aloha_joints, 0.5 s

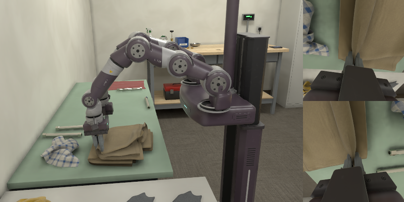R joints -15 62 -3 81 1 42 -74, 529 -59 209, -5 1 -100, 100 -3 -5, 11. L joints -4 63 -7 85 0 42 -88, 535 151 207, -7 0 -100, -100 5 7, 10. Torso joints 718. Base. Camera 380 1181 759, -6 -94 -32, -100 8 -2
[-0.078, 1.108, -0.125, 1.482, 0.006, 0.740, -1.545, 0.10, -0.262, 1.081, -0.054, 1.415, 0.025, 0.741, -1.293, 0.12, 0.718, 0.000, 0.000, 0.000]

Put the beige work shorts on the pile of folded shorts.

[-0.075, 1.158, -0.142, 1.399, 0.006, 0.787, -1.546, 0.27, -0.255, 1.134, -0.076, 1.329, 0.020, 0.798, -1.297, 0.32, 0.718, 0.000, 0.000, 0.000]
